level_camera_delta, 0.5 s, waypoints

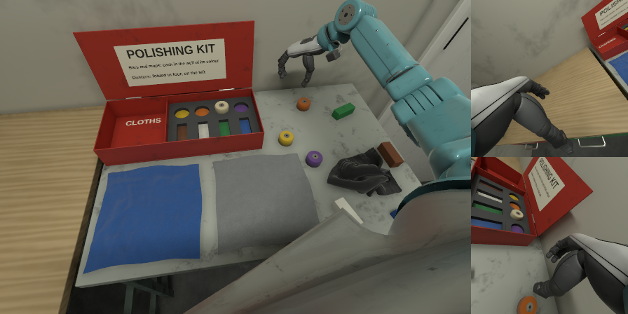R 180 438 613, 0 100 0, -80 0 60, 58, tips 15 11 124, 22 83 125, 4 83 125. L -537 192 -73, 0 100 0, 52 0 -85, 96, tips 15 12 123, 21 -106 124, 4 -106 125. Base. Head -31 54. Camera 1390, 0 81 58, 100 0 0

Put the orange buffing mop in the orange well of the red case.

R560560514500510499502t500500500i500501500m500501500 L500500500 B500500500 E501500
